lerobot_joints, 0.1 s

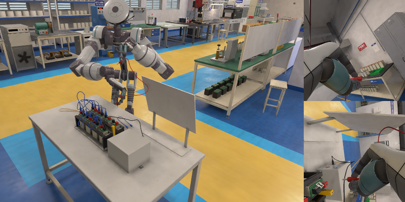R joints 86 7 -64 75 42 -44 -35, 902 234 273, 72 1 -69, 8 99 10, 0, tips 21 45 153, 24 73 154, 9 56 79. L joints 75 41 -32 113 6 -70 50, 861 263 555, 75 8 -65, -64 -12 -76, 0, tips 22 -44 153, 24 -71 155, 9 -56 79. Torso joints 495. Base. Camera 2145 642 920, -89 -12 -44, -15 99 3
{"right_j1.pos": 85.7, "right_j2.pos": 7.3, "right_j3.pos": -64.5, "right_j4.pos": 74.8, "right_j5.pos": 41.6, "right_j6.pos": -44.4, "right_j7.pos": -35.2, "right_grip.pos": 0, "right_thumb_x.pos": 21.2, "right_thumb_y.pos": 45.4, "right_thumb_z.pos": 152.8, "right_index_x.pos": 24.4, "right_index_y.pos": 72.6, "right_index_z.pos": 154.0, "right_middle_x.pos": 8.8, "right_middle_y.pos": 55.7, "right_middle_z.pos": 79.0, "left_j1.pos": 75.2, "left_j2.pos": 41.2, "left_j3.pos": -32.4, "left_j4.pos": 113.0, "left_j5.pos": 5.8, "left_j6.pos": -69.8, "left_j7.pos": 49.6, "left_grip.pos": 0, "left_thumb_x.pos": 22.0, "left_thumb_y.pos": -44.4, "left_thumb_z.pos": 153.0, "left_index_x.pos": 24.4, "left_index_y.pos": -71.4, "left_index_z.pos": 154.9, "left_middle_x.pos": 8.9, "left_middle_y.pos": -55.5, "left_middle_z.pos": 78.8, "t1.pos": 495.1, "forward.pos": 0.0, "left.pos": 0.0, "turn_left.pos": 0.0}

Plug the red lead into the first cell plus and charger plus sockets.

{"right_j1.pos": 86.3, "right_j2.pos": 5.6, "right_j3.pos": -65.4, "right_j4.pos": 68.8, "right_j5.pos": 46.7, "right_j6.pos": -42.1, "right_j7.pos": -40.2, "right_grip.pos": 0, "right_thumb_x.pos": 23.0, "right_thumb_y.pos": 56.3, "right_thumb_z.pos": 149.7, "right_index_x.pos": 25.8, "right_index_y.pos": 62.8, "right_index_z.pos": 151.2, "right_middle_x.pos": 8.8, "right_middle_y.pos": 54.9, "right_middle_z.pos": 79.5, "left_j1.pos": 72.6, "left_j2.pos": 37.8, "left_j3.pos": -30.6, "left_j4.pos": 110.3, "left_j5.pos": -1.1, "left_j6.pos": -70.6, "left_j7.pos": 57.4, "left_grip.pos": 0, "left_thumb_x.pos": 24.2, "left_thumb_y.pos": -56.4, "left_thumb_z.pos": 149.2, "left_index_x.pos": 26.4, "left_index_y.pos": -59.9, "left_index_z.pos": 151.3, "left_middle_x.pos": 8.9, "left_middle_y.pos": -55.6, "left_middle_z.pos": 78.9, "t1.pos": 494.7, "forward.pos": 0.0, "left.pos": 0.0, "turn_left.pos": 0.0}
